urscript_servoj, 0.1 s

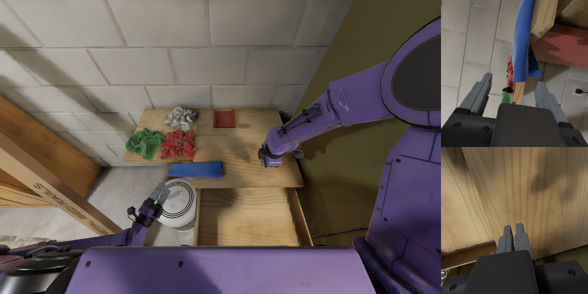R joints 149 -6 8 125 0 -16 -73, 440 -191 971, 17 0 -99, 99 0 17, 8. L joints 9 75 96 114 100 -76 79, 359 258 869, 93 -38 0, 0 0 -100, 72. Torso joints 824. Base. Head 0 54. Camera 123 0 1530, 58 0 -81, 0 -100 0
servoj([2.5978, -0.0963, 0.1355, 2.1751, 0.0045, -0.2860, -1.2724]) # right
rq_move(234) # right
servoj([0.1549, 1.3156, 1.6791, 1.9825, 1.7536, -1.3275, 1.3702]) # left
rq_move(59) # left
set_torso([0.824])
set_base([0.000, 0.000, 0.0000])
set_head([-0.0013, 0.9487])

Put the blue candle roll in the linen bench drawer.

rq_move(231) # right
servoj([0.1595, 1.3061, 1.6799, 1.9830, 1.7569, -1.3196, 1.3570]) # left
set_base([0.000, 0.000, -0.0002])
set_head([-0.0013, 0.9461])
